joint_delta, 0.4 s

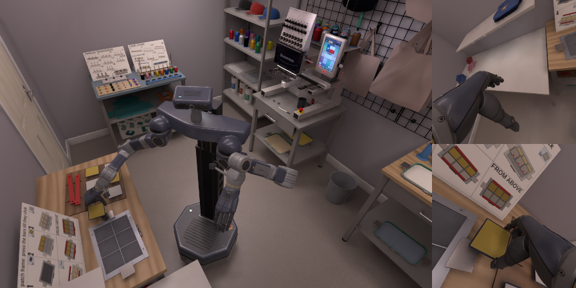R joints 75 59 -82 102 25 -84 59, 493 -412 57, 2 -6 -100, 77 -64 5, 57, tips 15 -1 126, 16 97 126, 6 44 64, -10 41 57, -21 40 52. L joints 80 99 -45 106 94 -97 30, 409 323 343, 0 0 -100, -100 0 0, 96, tips 15 12 123, 21 -106 124, 4 -106 125, -12 -107 122, -28 -104 102. Torso joints 567. Base. Camera 922 538 1203, -68 -33 -65, -43 90 0

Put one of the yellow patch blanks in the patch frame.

R307518512436462446585485t500506501i500495501m500501498r500502498l500501499 L501500501501501500500500 B500500500
